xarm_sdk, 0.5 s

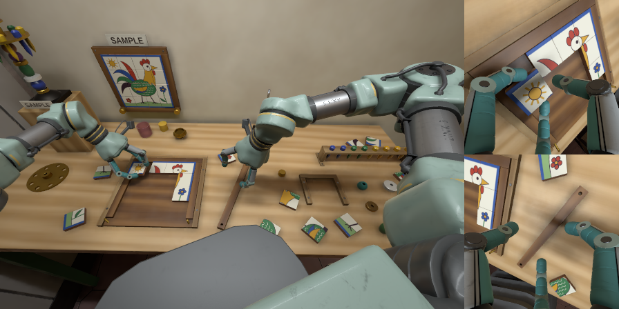R 431 -181 105, 26 23 -94, -54 -77 -34, 77, tips 0 -46 146, 40 23 147, -40 23 147. L 607 120 53, -19 -45 -87, -33 -81 49, 49, tips 0 26 143, 33 -13 145, -33 -13 146. Base. Head -21 47. Camera 101 -29 566, 63 -24 -73, -36 -93 0
right.set_servo_cartesian([431.0, -180.6, 105.2, -160.2, -4.3, -36.8])
right.set_gripper_position(458)
right.move_thumb(0.0, -46.3, 146.4)
right.move_index(40.1, 23.5, 146.6)
right.move_middle(-39.9, 22.8, 147.1)
left.set_servo_cartesian([606.7, 119.8, 53.3, 150.9, 0.1, -22.3])
left.set_gripper_position(291)
left.move_thumb(0.0, 26.0, 143.5)
left.move_index(33.0, -13.1, 145.4)
left.move_middle(-32.8, -13.3, 145.7)
base.move(0.0, 0.0, 0.0)
head.move(-21.1, 47.0)

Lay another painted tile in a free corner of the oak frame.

right.set_servo_cartesian([349.1, -298.3, 70.4, -156.7, -0.5, -46.7])
right.move_thumb(0.0, -46.7, 146.2)
right.move_index(40.3, 24.3, 146.8)
right.move_middle(-39.9, 23.1, 147.1)
left.set_servo_cartesian([606.8, 119.3, 54.7, 151.0, 0.1, -22.2])
left.set_gripper_position(204)
left.move_thumb(0.0, 26.7, 143.5)
left.move_index(17.9, -10.3, 141.8)
left.move_middle(-18.1, -10.4, 142.2)
base.move(-0.2, 0.1, 0.0)
